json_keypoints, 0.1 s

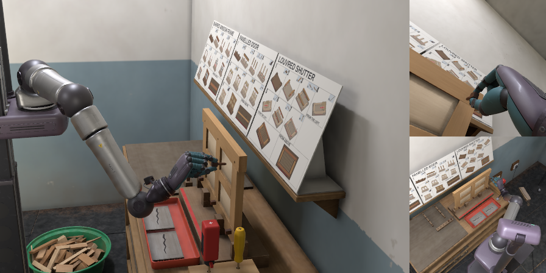R 549 -484 1088, 100 -3 -6, 6 0 100, 2, tips 16 35 125, 16 58 126, 7 45 62, -10 43 56, -22 42 51. Camera 156 -1708 1653, 27 90 -35, 96 -28 3
{"arm": {"points": [429.7, -480.8, 1095.9, 548.7, -484.2, 1077.6, 550.1, -484.2, 1099.1], "thumb": [16.0, 34.7, 124.6], "index": [15.9, 57.6, 125.9], "middle": [6.6, 45.0, 62.5], "ring": [-9.8, 43.0, 56.1], "little": [-21.8, 42.1, 50.7]}}

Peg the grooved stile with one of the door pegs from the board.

{"arm": {"points": [433.1, -493.1, 1097.9, 552.8, -499.1, 1085.8, 553.1, -499.0, 1105.8], "thumb": [18.0, 47.8, 120.5], "index": [17.8, 45.7, 121.7], "middle": [6.6, 44.9, 62.3], "ring": [-10.0, 42.5, 56.0], "little": [-21.5, 42.1, 50.6]}}
